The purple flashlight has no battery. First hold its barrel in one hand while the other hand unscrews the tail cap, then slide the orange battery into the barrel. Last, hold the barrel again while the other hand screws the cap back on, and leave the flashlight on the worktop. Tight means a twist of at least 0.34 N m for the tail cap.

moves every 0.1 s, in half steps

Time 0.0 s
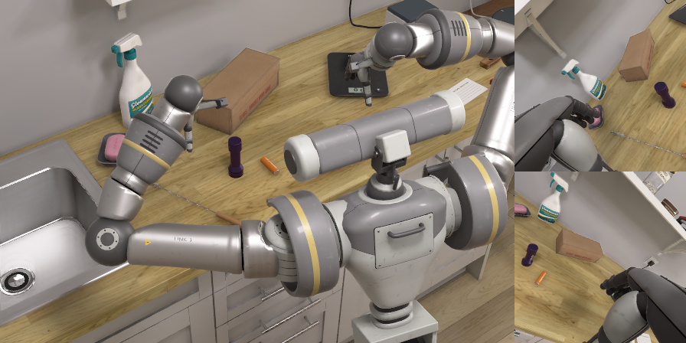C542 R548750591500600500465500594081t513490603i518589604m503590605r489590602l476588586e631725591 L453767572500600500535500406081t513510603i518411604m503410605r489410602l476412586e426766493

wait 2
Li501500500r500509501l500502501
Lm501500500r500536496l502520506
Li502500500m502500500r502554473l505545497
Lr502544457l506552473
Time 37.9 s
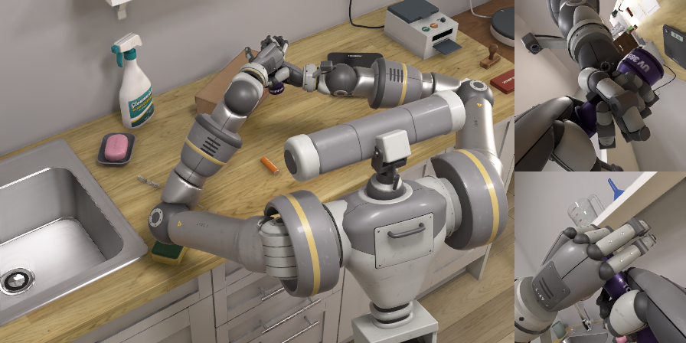C542 R491759610418514445443473578000t501548593i515533577m505532562r494522559l486524565e617773610 L495748628472502596406517472056t512494605i520426605m505427605r492466556l482467550e446802539

R502510499 L502510495481500491500
R503522501501498502500 L504516489463502481500
R503528501 L505518487455502476500
R501528502 L506520489455502476500
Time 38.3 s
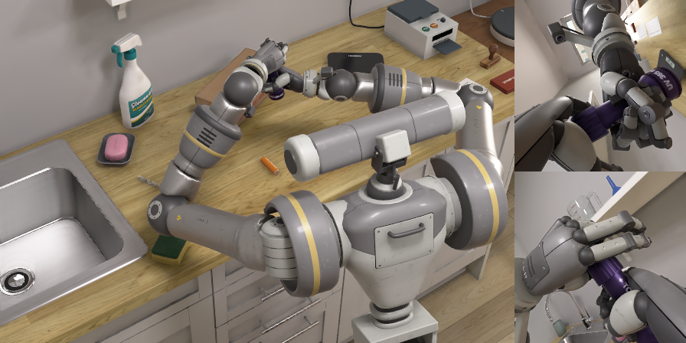C542 R491764610418514444443472577000t501548593i515533577m505532562r494522559l486524565e617775610 L496752626475532591408522467055t512494605i520427605m505427605r492467556l482467550e446797541

R500528500502500499500 L504520489455502476500
R500526500502498499500 L504520489455502476500
R500528500 L503518488455502478500
R501526502 L504520489455500478500
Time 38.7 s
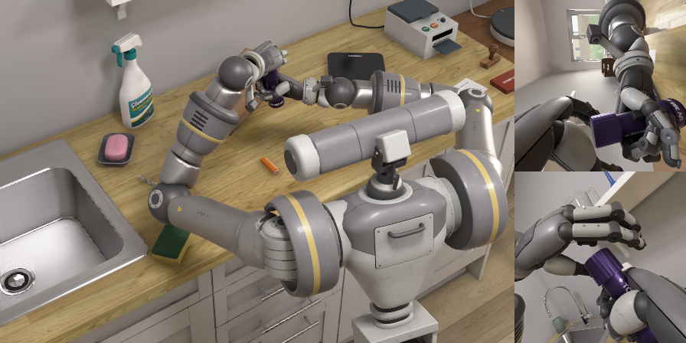C542 R491770610419514444442472577000t501548593i515533577m505532562r494522559l486524565e618778609 L497758622484565574412525460055t512494605i520427605m505427605r492467556l482467550e446792544

R500528500500498500500 L503522492455500476500
R500526500 L503522492455502476500
R500526500 L502522490455502476500
R500528500500498500500 L502522490455502478500
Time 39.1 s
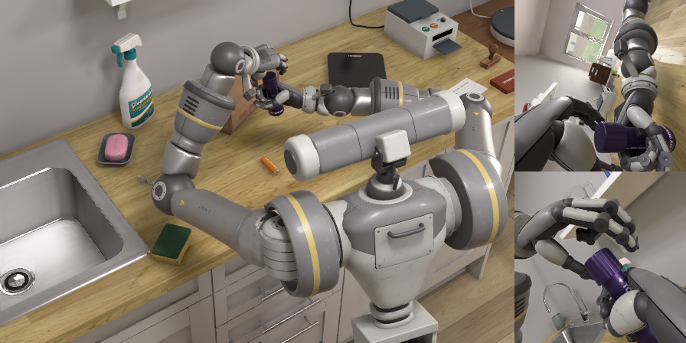C542 R491776610419514443441472576000t501548593i515533577m505532562r494522559l486524565e618781609 L498764620499588547416525452055t512494605i520427605m505427605r492467556l482467550e448789548

R500528500 L503524492455502478500
R500526500502498499500 L501526493455500476500
R500526500 L501526493455500476500
R500524500 L501522493458502479500
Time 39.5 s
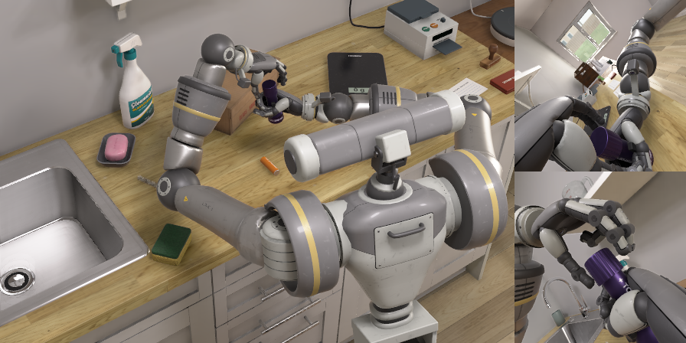C542 R491782610420514442441471575000t501548593i515533577m505532562r494522559l486524565e617782609 L499770617516598514420521444055t512494605i520427605m505427605r492467556l482467550e451788551

R502516499 L502514495475502487500
L502504499492500497500
L500500500
hold
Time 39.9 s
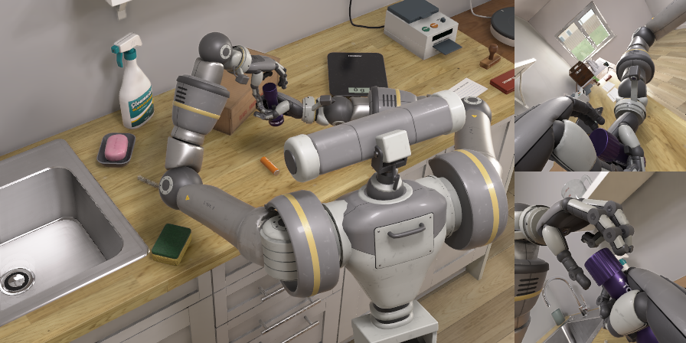C542 R492784610420514442441471575000t501548593i515533577m505532562r494522559l486524565e617784609 L500771616520598507420520443055t512494605i520427605m505427605r492467556l482467550e452788552

L500502500502506499500i500502500m500502500
L499502503505534502500t500496500i500505500m500505500
L500502504509564507500
R500500500 L502500504514578507500i500505500m500505500e523464532
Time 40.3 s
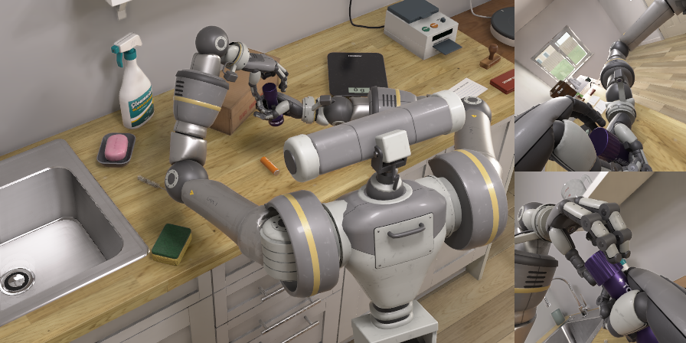C542 R492784610420514442441471575000t501548593i515533577m505532562r494522559l486524565e617784609 L499771617519598506408520466049t512492605i520431605m505431605r492467556l482467550e455787555

L501500502516580506500t500497500i500505500m500504500e510444522
L497500499515580504500t500496500e507430516
R500498500 L497498499515578504500m500502500e516428517
L500500500515568504500t500497500i500502500m500502500e521436517
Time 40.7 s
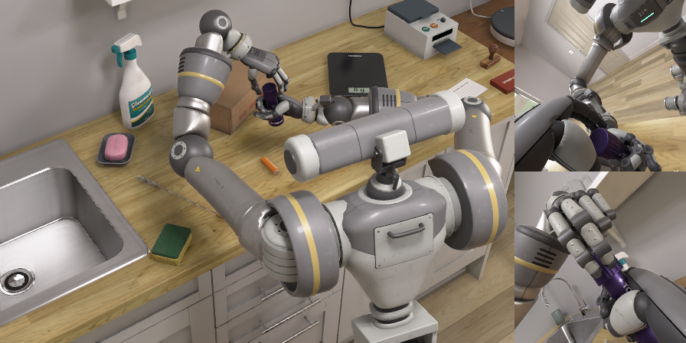C542 R492784610420514442441471575000t501548593i515533577m505532562r494522559l486524565e617784609 L499771617519598505407516534040t513488605i520435605m505435605r492467556l482467550e458773560

L501500502512560503500t501486498i500507499m500508498r500500498l500500498e524446516
L498500501510550502500t500499500i500501500m500501500r500499500l501500500e520446511
L498500501507528501500i500498500m500498500
L500498500503510501500r500500501l500500501
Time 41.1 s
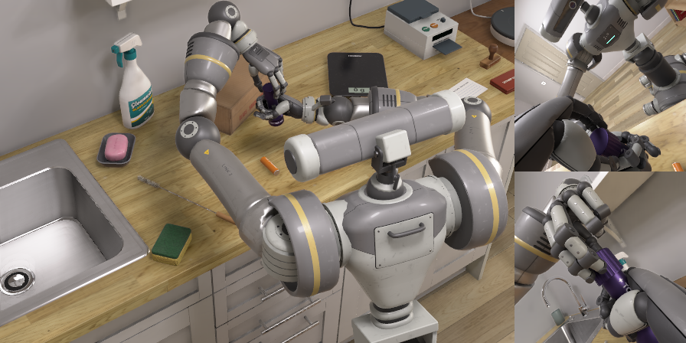C542 R492784610420514442441471575000t501548593i515533577m505532562r494522559l486524565e617784609 L499771617519598506421512560036t513485605i520437605m505437605r492466555l483467550e462762562

R499500498500498500500 L500502500
hold
hold
L499498498500498500500t500496500i500502500m500502500e493492494
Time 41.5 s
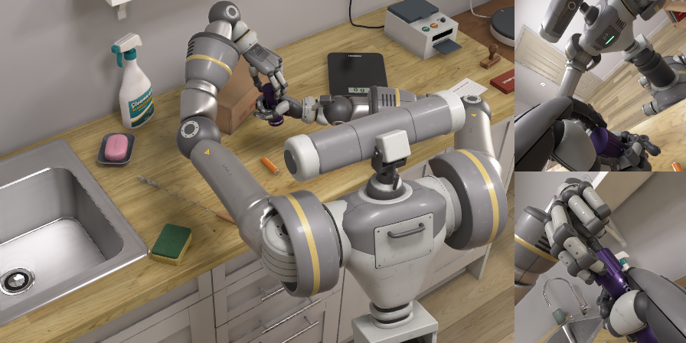C542 R491784610420514441440471575000t501548593i515533577m505532562r494522559l486524565e617783609 L499771617519598506421512560038t513486605i520436605m505435605r492466556l482467550e462763562

L500500500500496500500t500493500i500505500m500505500e492488492
L500500500500496500500e493490494
L502500499500496500500t500494500i500505500m500505500e494494496
L500500500500496500500t500500499i500505500m500505500e496496495
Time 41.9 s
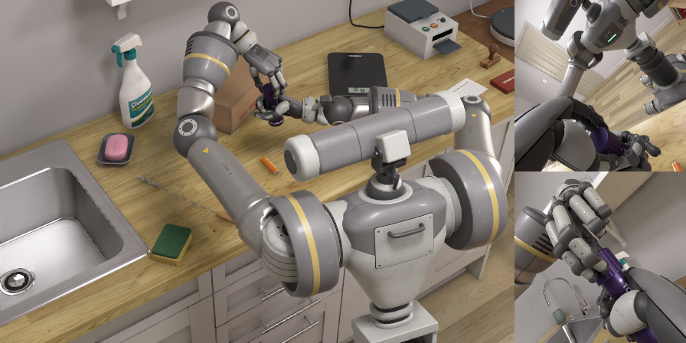C542 R492784610420514441440471575000t501548593i515533577m505532562r494522559l486524565e617783609 L499771617519598506419512558029t513482605i520441605m505440605r492466556l482467550e460760561

L500500500500496500500t500495499i500501500m500501500e497498497
L500500500500496500500t501487497i500504499m500504498r500500498l500500499
L500500500497490499500t502478494i499507498m499507497l501500498
L500500500492460497500t502477493i499509497m499509496r500500497
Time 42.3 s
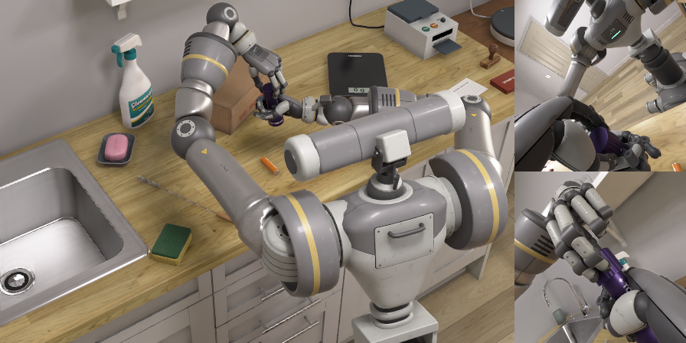C542 R492784610420514441440471575000t501548593i515533577m505532562r494522559l486524565e617783609 L499771617519598506415513550026t512480604i520442605m505441605r492466554l482467549e459761560

L502500499485428496500i499510498m499510497l501500498
L501498497482410495500m500510497r500500498l500500498
L502498499482402493500t503479494r500500498l500500498
L502498499482400493500i498509497r500500498l500500498
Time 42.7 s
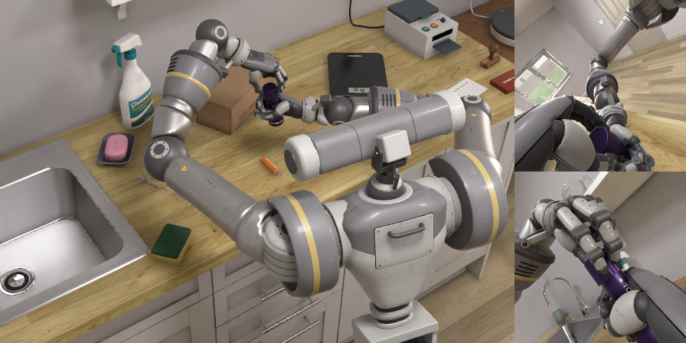C542 R492784610420514441440471575000t501548593i515533577m505532562r494522559l486524565e617783609 L499771617518598506402519492026t512480604i521442605m505441605r492466552l482467547e446765549

L503498501482400493500e451484432
L503498501482402493500t504478493r500500498l500499498
L503498501482406493500
L503500501482408493500
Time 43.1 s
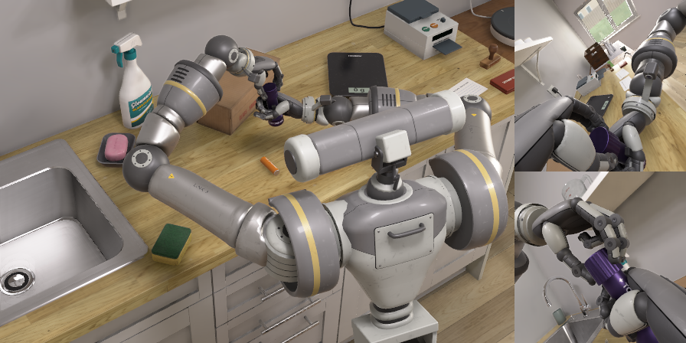C542 R492784610420514441440471575000t501548593i515533577m505532562r494522559l486524565e617782609 L500771617518598506435516426026t512480604i520442605m505441605r492467550l482466545e438760536

L503500503482408493500r500499498l500499498e498450479
L503498501482406493500
L503498501482404493500
L502500504482400493500
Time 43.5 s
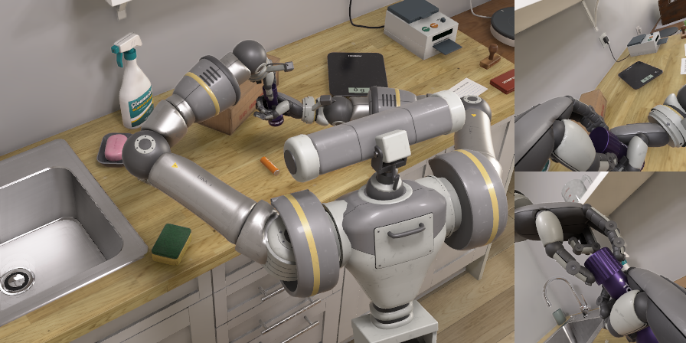C542 R492784610420514441440471575000t501548593i515533577m505532562r494522559l486524565e617783609 L500771617520598506501506400026t512480604i520442605m505441605r492466548l482465543e439749534

L500500504480398494500r499499499e545444539
L500500504478398494500
L501498502478398494500e565444548
L501500502483420496500
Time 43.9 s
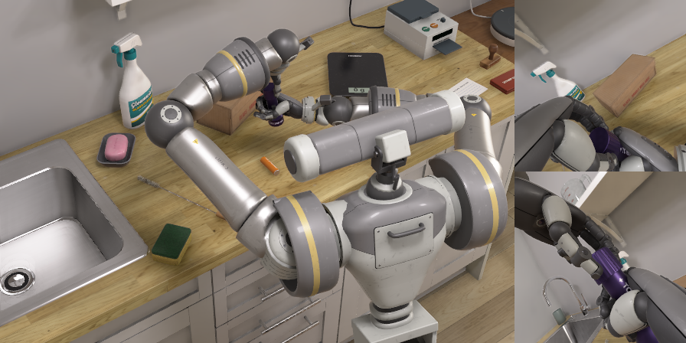C542 R492784610420514441440472575000t501548593i515533577m505532562r494522559l486524565e617783609 L500771618520598506570490429026t512480604i520442605m505441605r491465547l482465543e450737543

L500498500493460499500
hold
hold
hold
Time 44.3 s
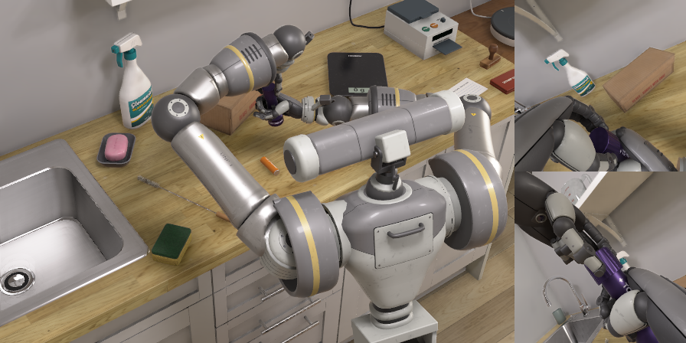C542 R492784610420514441440472575000t501548593i515533577m505532562r494522559l486524565e617782609 L500771618519598507581488443026t512480604i520442605m505441605r491465547l482465543e454735545

L503500501497502499500t502489498i499505499m500505499
Lt500501500i500501500m500501500
L500500500500504500500i500499500m500499500
hold
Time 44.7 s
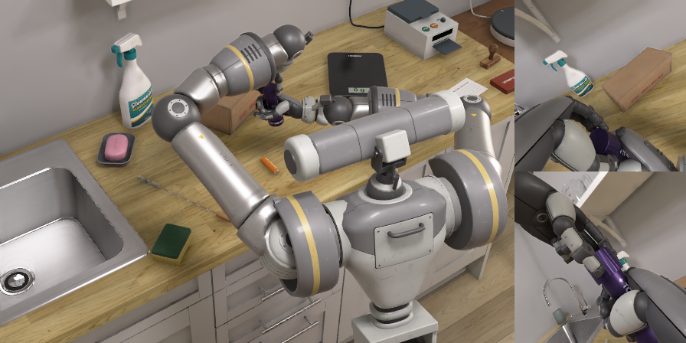C542 R492784610420514441440471575000t501548593i515533577m505532562r494522559l486524565e617783609 L500771618519598506580488441029t511482605i520441605m505440605r491465547l482465543e454735545

L500500500500504500500t501500500i500499500m500499500
L500500500502510499500i500499500m500499500
L500500500507540501500t500505500i500495500m500495500e475510478
L500500500513574505500t500505499i500494500m500494500r500502502l500501501
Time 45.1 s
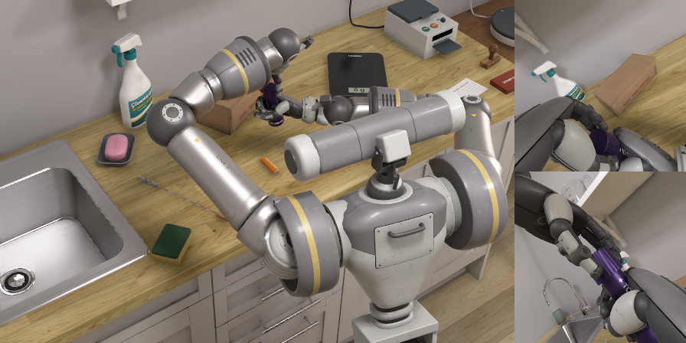C542 R492784610420514441440471575000t501548593i515533577m505532562r494522559l486524565e617783609 L500771618520598506571490430032t512483605i520440605m505438605r491465547l482465543e451737543

L499500498518594505500t500504499i500496500r500501505l500502505
L499500498519600505500t501501500m500499500l500501504e448548455
L499500498518598505500m500501500r500500503
L501500497518596505500r500499503l501500501
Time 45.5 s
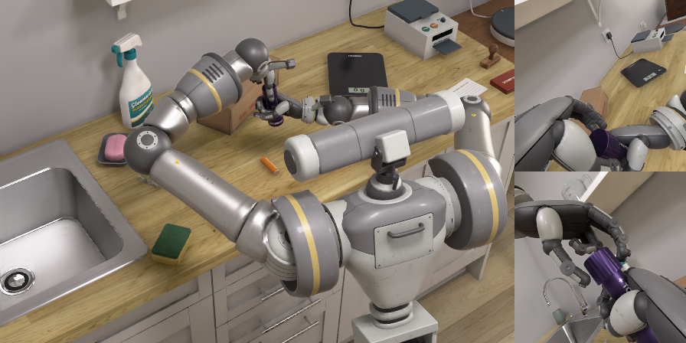C542 R492784610420514441440471575000t501548593i515533577m505532562r494522559l486524565e617783609 L500771617519598504496505400040t512487604i520436605m505434605r491466552l481467547e440747534

L499500498519596505500t500499500r500499503l501500501
L497500499519594505500l500500501
L497502499518592505500r500500502l500500501
L500502500518592507500l500500501
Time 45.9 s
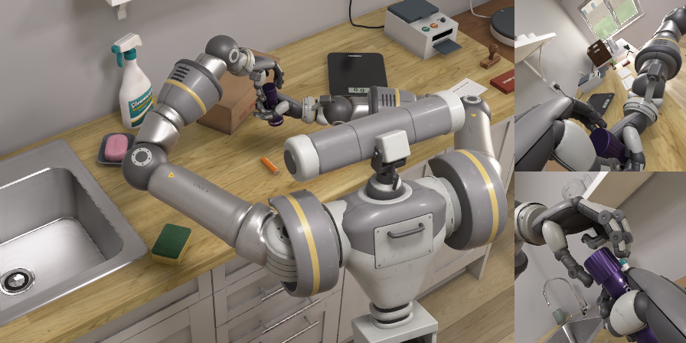C542 R491784610420514441440471575000t501548593i515533577m505532562r494522559l486524565e617783609 L500771617519598504432517429039t512486604i520436605m505435605r491465555l482467548e438758536

L500500500520594506500l500500501
L499500498519600505500l500500501
L499502498520602506500r500501500e550510565
L500502500520602506500l501500501
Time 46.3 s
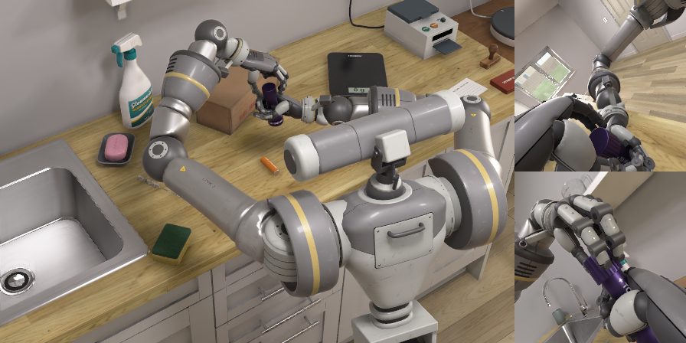C542 R491784610420514441440471575000t501548593i515533577m505532562r494522559l486524565e617783609 L499771617519598505402519498039t512486604i520436605m505435605r491466555l481467549e446764548

L500500500520602506500
L498502501520602506500e574478566
L498500501516578506500
L500498500506536504500
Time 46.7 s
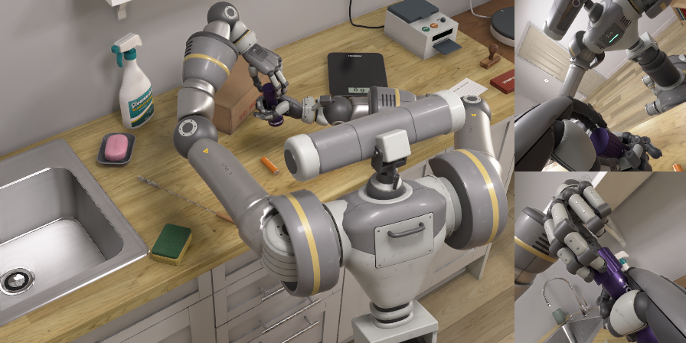C542 R492784610420514441440471575000t501548593i515533577m505532562r494522559l486524565e617783609 L499771617519598505420513559039t512486604i520436605m505435605r491466555l482467550e460761561

hold
L497502499501500502500
hold
hold
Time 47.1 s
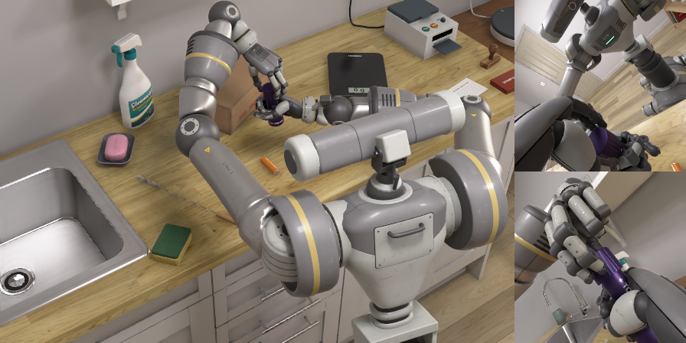C542 R492784610420514441440471575000t501548593i515533577m505532562r494522559l486524565e617783609 L499771617519598505421512560039t512486604i520436605m505435605r491466555l482467550e461761562

L500498500500498500500t500497500i500503500m501503500
L500498500500496500500t500495500i500504500m501507500
L500500500500496500500i500504500m500505500
L500502500500496500500t500496500i500504500m500505500
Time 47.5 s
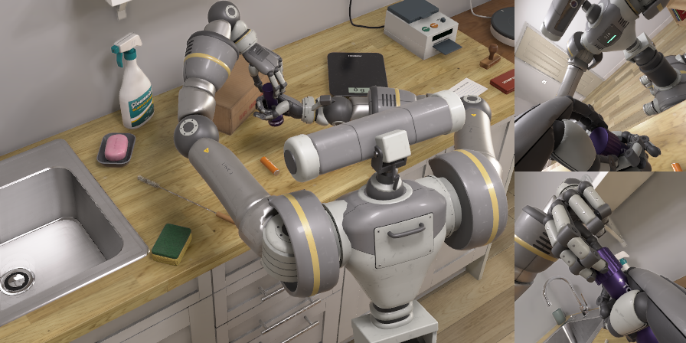C542 R491784610420514441440471575000t501548593i515533577m505532562r494522559l486524565e617783609 L499771617519598505420512559031t513482604i520439605m506440605r491466555l482467550e461761561

Lt500499500i500504500m499500500
L500500500498496501500t500501500
Lt500497499i499500500m500502499
L500500500497490499500t501489497i499503499m500506498r500500498l500500499
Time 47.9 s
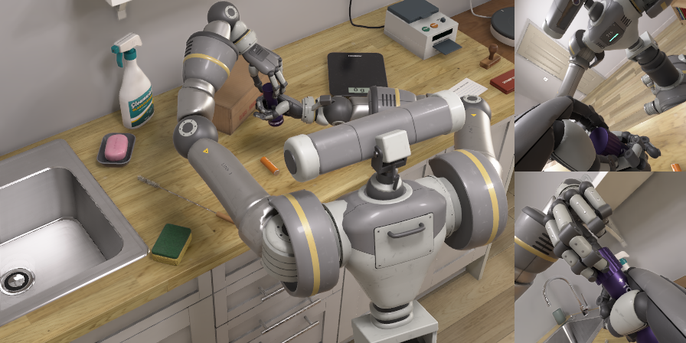C542 R491784610420514441440471575000t501548593i515533577m505532562r494522559l486524565e617783609 L499771617518598505418512556029t512482604i520441605m505440605r491467555l482467550e461761561

L500500500492460497500t501487497i499504499l500500498
L500500500487428495500t502487497i500506498m500507498r500500497e443516455
L501500497484410494500t502487497i500507498l501500498
L502498499482402495500t502486497m500508498r500500498l501500498
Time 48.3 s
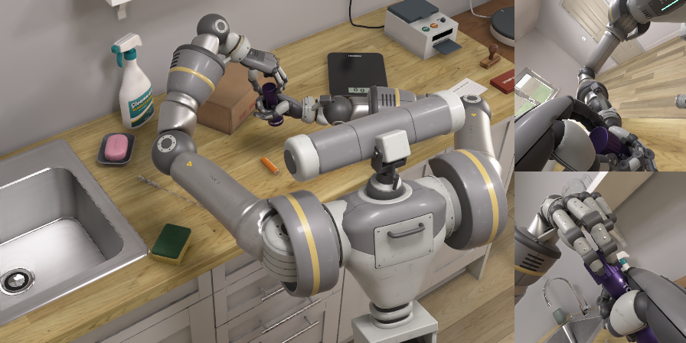C542 R491784610420514441440471575000t501548593i515533577m505532562r494522559l486524565e617783609 L499771617518598505402518502027t512480604i520442604m505441605r491467552l482467547e450764552

L503498501480400494500t502484496i499507499m500508498r500500498e441496430
L503500501480398494500t502482496m500509498r500500498l500500498
L502500499482400493500i499508498r500500498
L503498501482402493500t502481495m499509497r500500498l500500498e475454448
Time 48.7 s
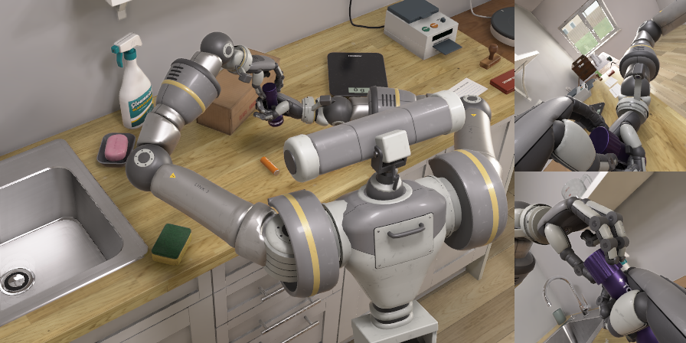C542 R491784610420514441440471575000t501548593i515533577m505532562r494522559l486524565e617783609 L499771617519598505430517431026t512480604i520442605m505441605r492467550l482467545e439761538

L503500503482404493500i498509498m499510497r500499498
L503500501482408495500t503480494l500499498
L501500502482406493500t503479494e513444494
L502500504482404493500
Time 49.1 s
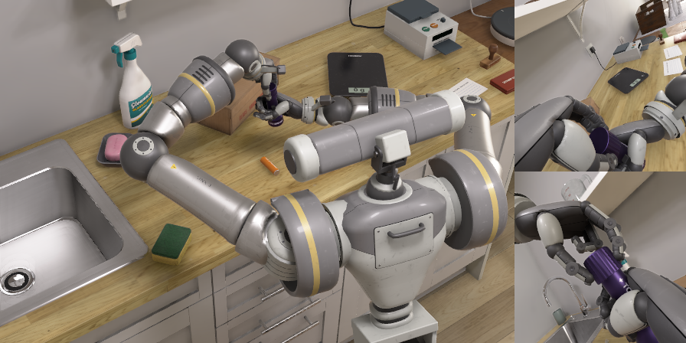C542 R491784610420514441440471575000t501548593i515533577m505532562r494522559l486524565e617783609 L500771617519598505494507400026t512480604i520442605m505442605r492466548l482466543e439749533

L501500502480402494500r500499499l500499499
L501502502480398494500e547444538
L500502504480396494500
L500500504478398494500e565450550
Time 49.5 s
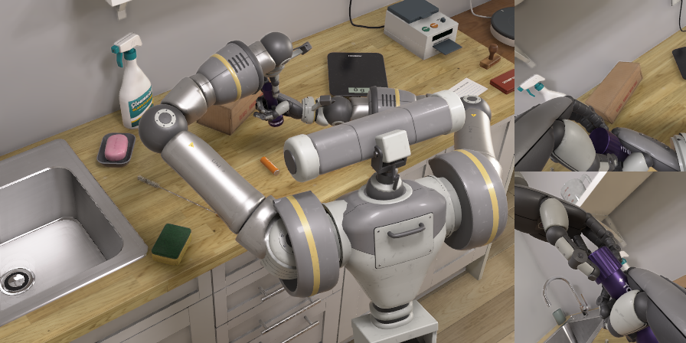C542 R492784610420514441440472575000t501548593i515533577m505532562r494522559l486524565e617783609 L500771618520598506565492424026t512481604i519443605m504442605r492465547l482465542e448737540

L501498502483424496500r500499499e555458535
L502500499493466499500
hold
hold
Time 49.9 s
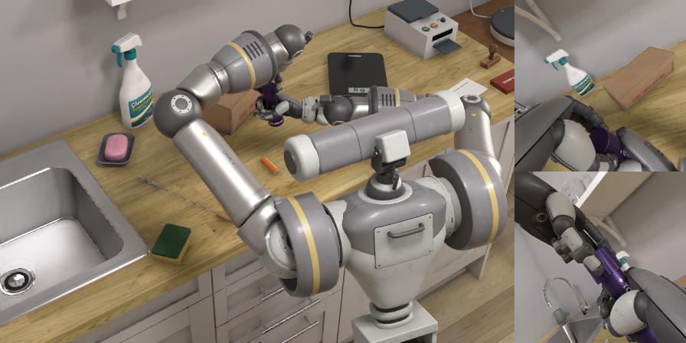C542 R491784610420514441440472575000t501548593i515533577m505532562r494522559l486524565e617783609 L499771618519598506581488443026t512481604i519443605m504442605r492464547l482465542e455732544

Lt503480494m500509497
Lt502490498i500504499m500504499
L500500500500502500500t500501500i500499500m500501500
L500500500500504500500m500499500
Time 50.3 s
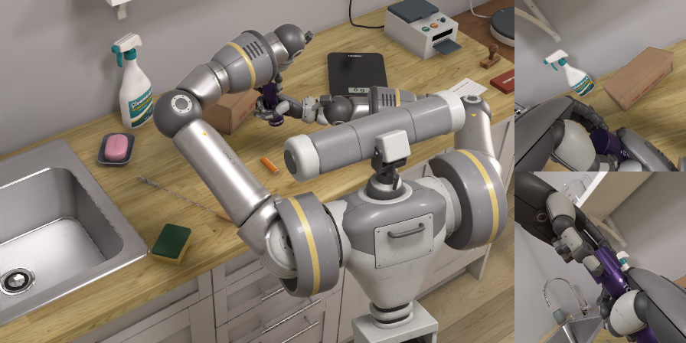C542 R492784610420514441440471575000t501548593i515533577m505532562r494522559l486524565e617783609 L500771618519598506581488442028t512482605i520442605m504442605r492464547l482465542e455732544

L500502500500504500500
L500502500500504500500t501500500i500499500m500499500
L500500500502510499500t500501500i500498500m500498500
L502498499507540501500t500505500i500495500m500494500r500500501l500500501
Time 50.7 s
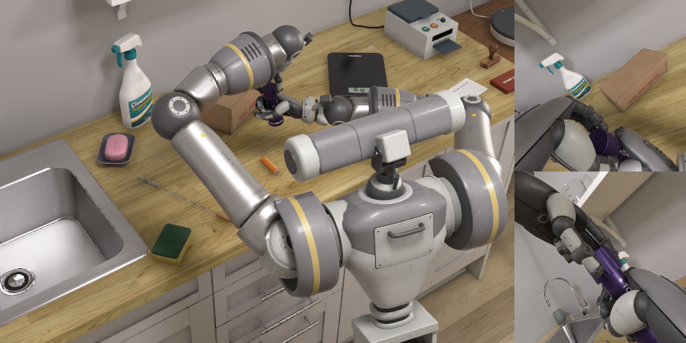C542 R492784610420514441440471575000t501548593i515533577m505532562r494522559l486524565e617783609 L500771618520598505575489435032t512484605i520440605m504439605r492464547l482465542e454733543

L501498497513574505500t501505500r500500503l500501503e453526462
L498500496518592505500t501502500i500496500m501497500r500503504l501503503
L499500498519598505500r500502505l500501503
L499500498519600505500r500501502e455552463
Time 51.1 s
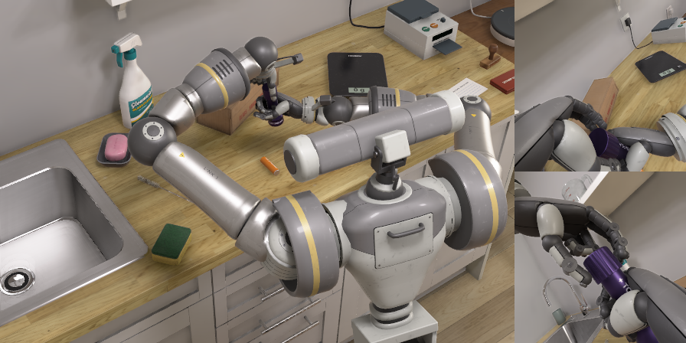C542 R491784610420514441440471575000t501548593i515533577m505532562r494522559l486524565e617783609 L500771617519598505514502401039t512487605i520436605m505435605r492467552l482467546e443742535

L499500498519598505500r500500502l500500502
L499498498519594505500r500500502
L500502500518590505500
L498502501518590505500r500500502l500500501
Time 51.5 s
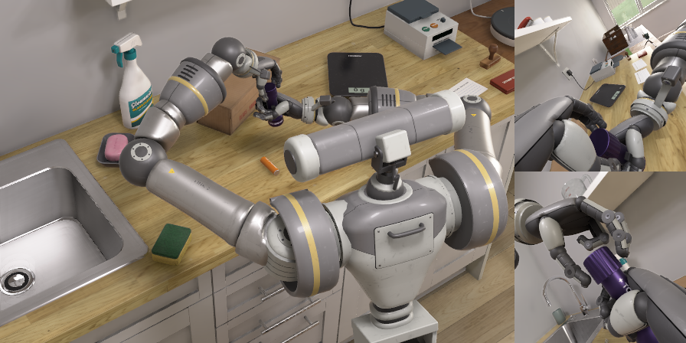C542 R491784610420514441440471575000t501548593i515533577m505532562r494522559l486524565e617783609 L500771617519598505454513412039t512486605i520436605m505435605r492466553l482467547e438753533

L499500498518592505500r500500502l500500501
L499500498518594505500l500500501
L500502500518598507500l501500502
L500502500520600506500
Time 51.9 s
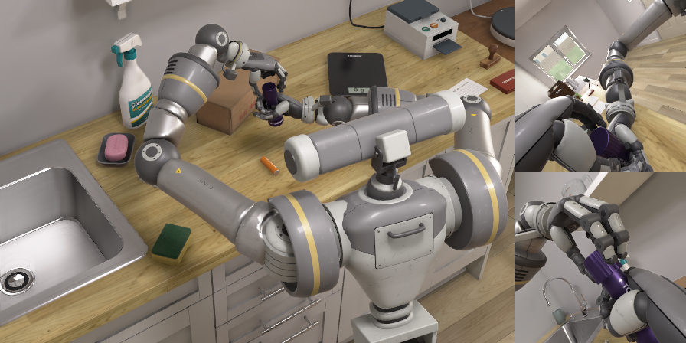C542 R491784610420514441440471575000t501548593i515533577m505532562r494522559l486524565e617783609 L499771617519598504405519476039t512486605i520436605m505435605r492466555l482467549e443762543

L500500500520602506500e556500569
L497500499520602506500
L498500501520602506500
L498500501515582504500e565480550
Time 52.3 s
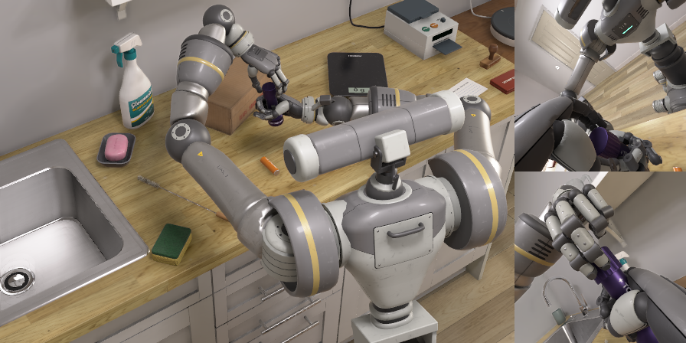C542 R491784610420514441440471575000t501548593i515533577m505532562r494522559l486524565e617783609 L499771617519598505412515544039t512486605i520436605m505435605r492466555l482467550e457761559

L500500500508542503500
hold
L497502499
hold
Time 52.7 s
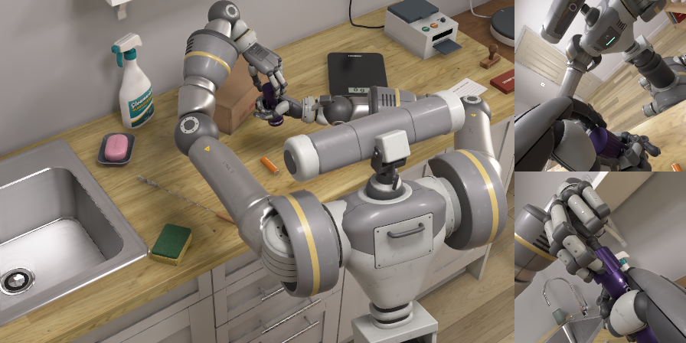C542 R491784610420514441440471575000t501548593i515533577m505532562r494522559l486524565e617783609 L499771617519598505421512560039t512486605i520436605m505435605r492466555l482467550e461759561

hold
L500500500500498500500t500498500m500501500
L500500500500496500500t500495500i500504500m500505500
L500500500500496500500t500495500
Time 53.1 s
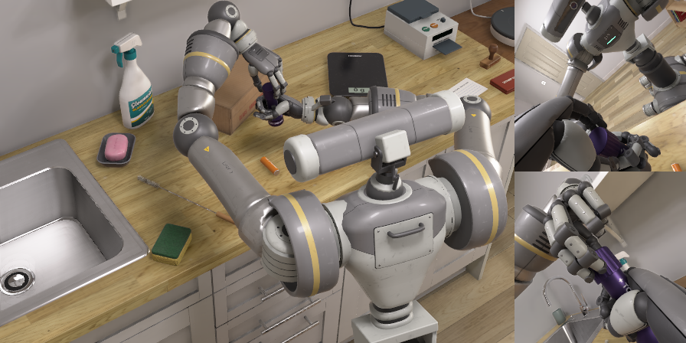C542 R491784610420514441440471575000t501548593i515533577m505532562r494522559l486524565e617783609 L499771617519598505420512559034t513484605i520437605m505438605r492466555l482467550e461760561

L500500500500496500500t500495500i500504500m500505500
L500500500498496501500t500496500i500504500m500505500
L500500500498496501500t500501500i500504500m500500499
L500500500500496500500t500501500m500499500
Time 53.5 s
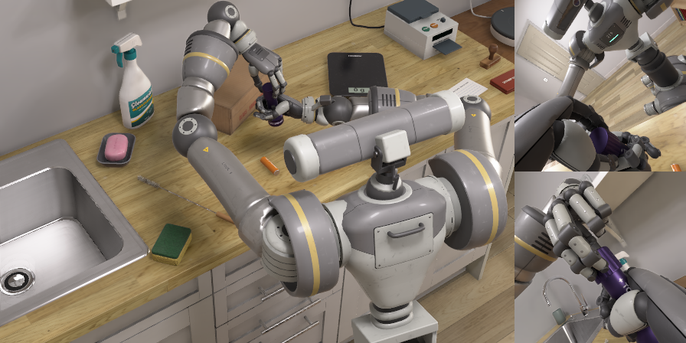C542 R491784610420514441440471575000t501548593i515533577m505532562r494522559l486524565e617783609 L499771617518598505418512556030t512483605i520441605m505440605r492466555l482467550e460760561

L500500500499490498500t501494499i500501500m500503499
L500500500492462497500t501486497i500504499m500507498r500500498l500500498
L500500500485428496500e445512454
L501498497482408495500t501486497i499506499m500508498r500500497
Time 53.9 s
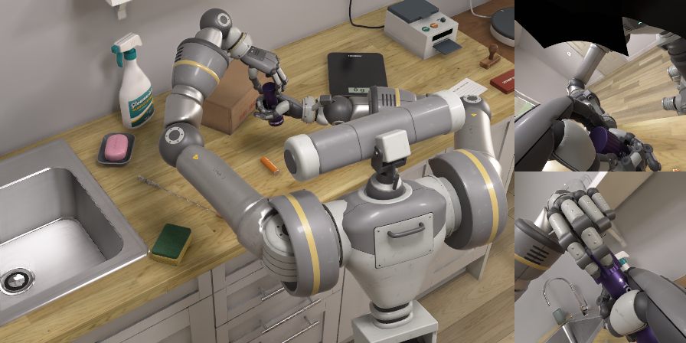C542 R491784610420514441440471575000t501548593i515533577m505532562r494522559l486524565e617783609 L499771617518598505404517520027t512480604i520442605m506440605r492467554l482467548e454762556

L501498497482402495500t502485496i499507498m499509497l500500498
L503500501482400495500t502486497i499506499m499508498r500500498e441496430
L503500503480398494500t502485496i499506498r500500498l501500498
L503498501482400493500t501486497r500500498l501499498
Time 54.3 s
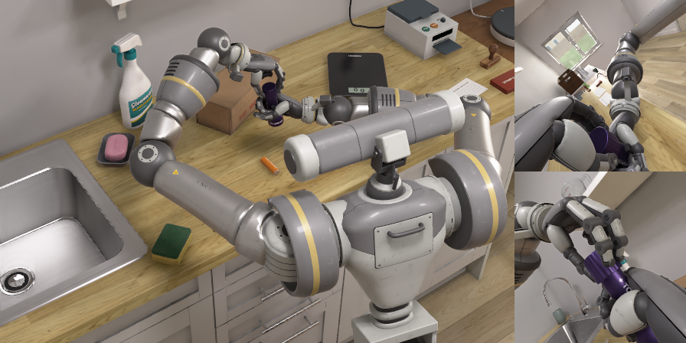C542 R491784610420514441440471575000t501548593i515533577m505532562r494522559l486524565e617783609 L499771617518598505418518445026t512480604i520442605m505441605r492467551l483467546e441761541

L503498501482404495500i499505499r500500498e477450447
L503498501482406495500r500500498l500500498
L501500502482408493500
L501500502482410493500e514444492
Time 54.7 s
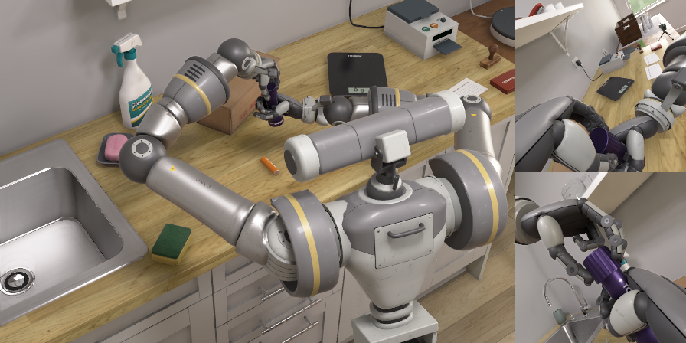C542 R491784610420514441440471575000t501548593i515533577m505532562r494522559l486524565e617783609 L500771617519598505474509404027t512481605i520442605m505441605r492467549l482467544e438750532

L500500504482408495500t502485496r499499499l500499499
L501498502482406495500
L501502502481402495500e545444533
L498502505480398494500
